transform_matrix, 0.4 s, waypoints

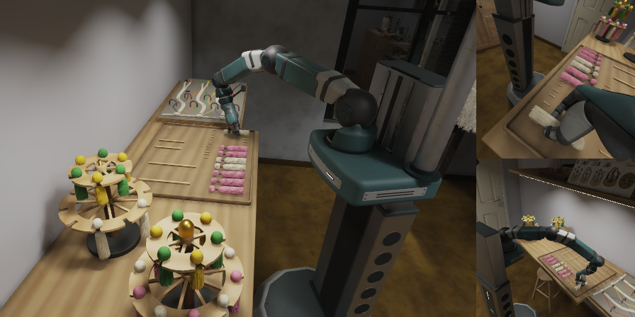R 270 -512 29, -40 -17 -90, 18 95 -25, 9, tips 15 30 124, 15 63 125, 6 44 66. Base. Camera 568 741 658, -20 -83 -51, -98 20 6
matrix: -0.898 0.179 -0.402 0.270 0.264 0.950 -0.165 -0.512 0.352 -0.255 -0.901 0.029; gripper: 0.009; thumb: 0.015 0.030 0.124; index: 0.015 0.063 0.125; middle: 0.006 0.044 0.066
base: 0.000 0.000 0.000

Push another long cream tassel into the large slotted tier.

matrix: -0.898 0.179 -0.402 0.242 0.264 0.950 -0.166 -0.455 0.352 -0.255 -0.901 0.073; gripper: 0.000; thumb: 0.015 0.035 0.123; index: 0.016 0.058 0.124; middle: 0.006 0.045 0.064
base: 0.000 0.000 0.001
